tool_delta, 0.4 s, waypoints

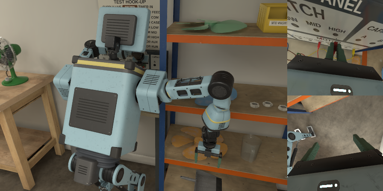R 330 898 966, 1 100 -1, 93 -1 -37, 110. L -13 553 1641, 20 73 66, 96 0 -28, 11. Base. Camera 1611, -1 44 90, 100 3 0

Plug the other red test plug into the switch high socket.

R500500499500500501500 L504495496501498501489 B500500500
